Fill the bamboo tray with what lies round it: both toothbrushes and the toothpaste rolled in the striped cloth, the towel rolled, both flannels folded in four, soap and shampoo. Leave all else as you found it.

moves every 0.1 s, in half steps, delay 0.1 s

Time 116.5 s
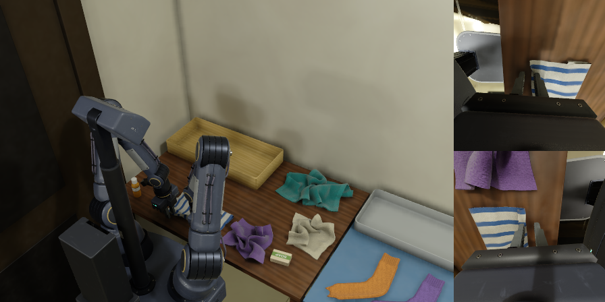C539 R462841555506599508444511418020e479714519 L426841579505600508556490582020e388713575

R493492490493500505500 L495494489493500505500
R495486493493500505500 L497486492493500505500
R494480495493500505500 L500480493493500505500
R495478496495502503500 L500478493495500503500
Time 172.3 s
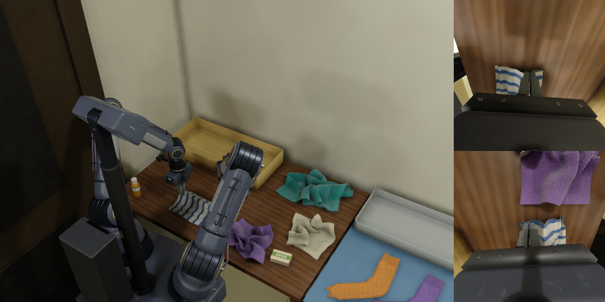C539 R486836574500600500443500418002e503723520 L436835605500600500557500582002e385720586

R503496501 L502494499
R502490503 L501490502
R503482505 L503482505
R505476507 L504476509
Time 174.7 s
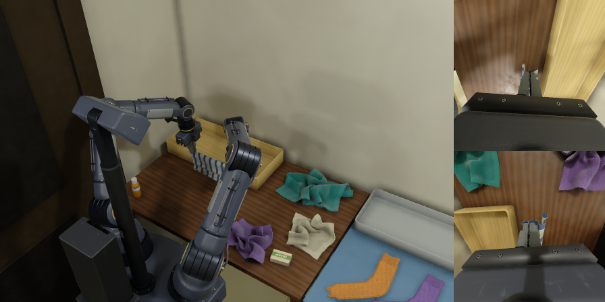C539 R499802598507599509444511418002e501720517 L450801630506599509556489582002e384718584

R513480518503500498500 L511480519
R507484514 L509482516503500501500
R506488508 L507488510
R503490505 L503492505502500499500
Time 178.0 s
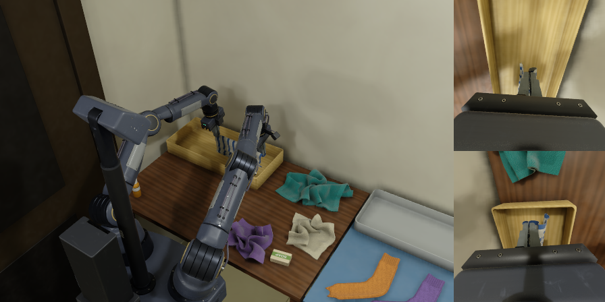C539 R522814637513598517445521419002e499756550 L473812669511598515556481581002e412747604

R501526497 L499526498
R497526492 L497524492
R494522487 L494522487
R491522484498500501500 L491522484
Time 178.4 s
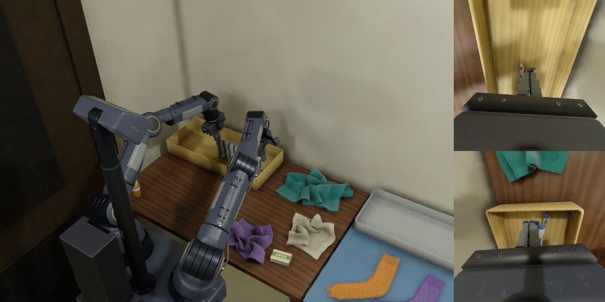C539 R522820637513598517445521419002e500758550 L473818670511598515556481581002e412749605

R487522482 L489524484498500501500
R486522480498500501500 L487524482
R487520477497500502500 L485522479498500501500
R486520476 L484520477498500501500
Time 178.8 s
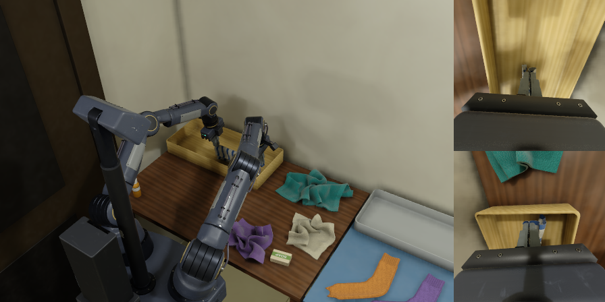C539 R520826634512598516444520419002e501755548 L471824667510598515556482581002e410748605

R486518476498500504500 L484518477497500502500
R486518476 L486518476
R487516477497500502500 L487516477498500501500
R486514480 L485514479498500501500
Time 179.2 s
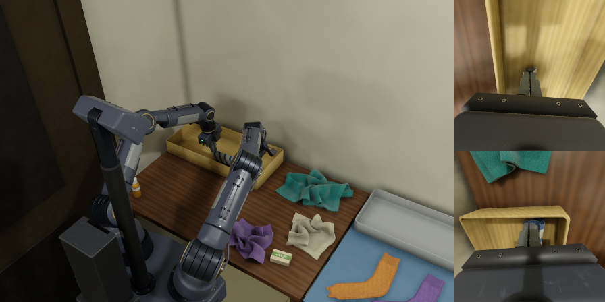C539 R517830630510599514444517419002e503752546 L468828662509599513556484581002e407746605

R487512482498500501500 L487512482
R489508484498500501500 L489510484498500501500
R494504487 L492504488
R496504491498500501500 L494502492
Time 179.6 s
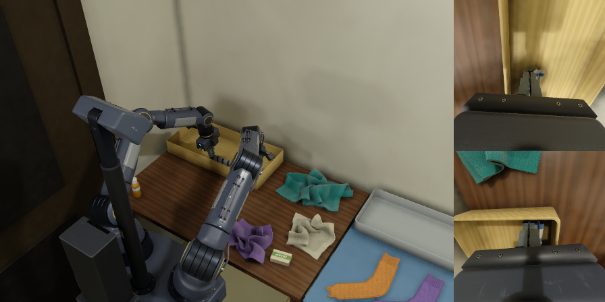C539 R515833626509599512444515419002e503750545 L466831659508599512556485581002e405744604

hold
hold
hold
hold
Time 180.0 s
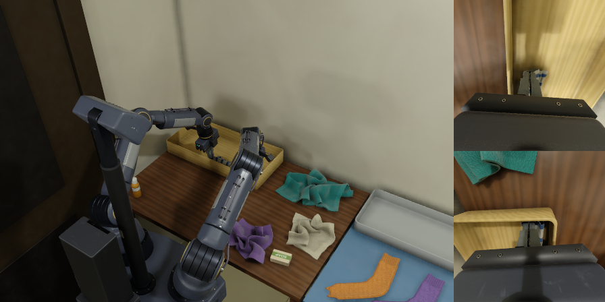C539 R514834626509599511444514418002e504750544 L465832658508599512556486581002e404744604

L502498499498500501500
R499500498 L502500499
R500502500498500501500 L502502499
R501502502 L503504501499500503500
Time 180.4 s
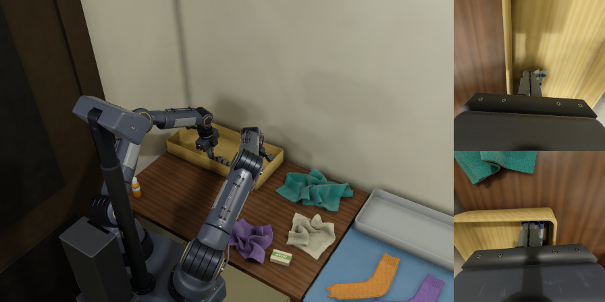C539 R514834626509599511444514418002e504750544 L465832658508599511556487581002e405744605

R503500501498500501500 L502504503
R503502501498500501500 L504504502498500501500
R502502503 L502502503498500501500
R503502505498500501500 L505502507497500502500
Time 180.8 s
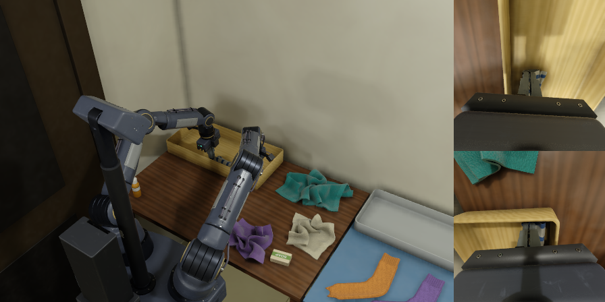C539 R515834626508599510444512418002e504752546 L466833659506599510557488582002e406746605

R505500507498500501500 L506502508
R507500507497500502500 L508502509497500502500
R508500509 L510500510
R510500510498500501500 L511502512497500502500
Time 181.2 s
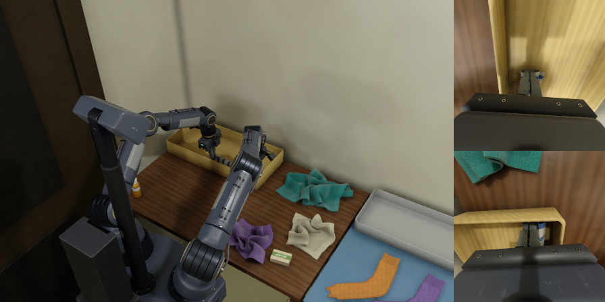C539 R516835628507599508444510418002e503756548 L467834661505600508557491582002e409750606

R507502510 L508502512
R506502508 L507502510497500502500
R507502507500500500500 L507502507
R507504507 L507506507498500501500
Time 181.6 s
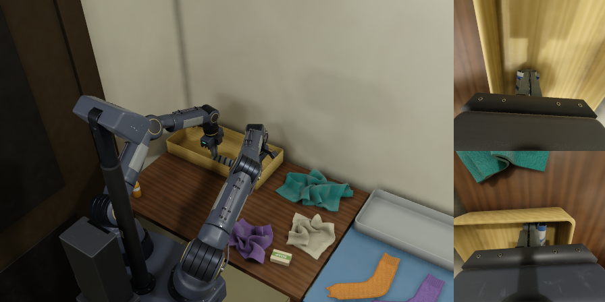C539 R517835631506600507444509418002e502761550 L469834664504600506557493582002e413755607

R506506505 L507506507498500501500
R506506505 L507508507497500502500
R506506505 L507508507
R506506505 L505508507498500501500
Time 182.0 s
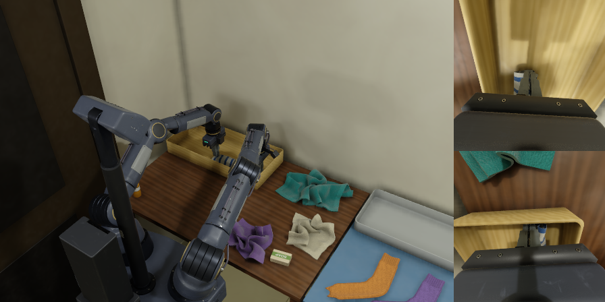C539 R519837633506600507444509418002e501765552 L471836666503600504557496582002e416760608

R502506503 L502506503
L501504502
R501502497 L500502500501500502500
hold
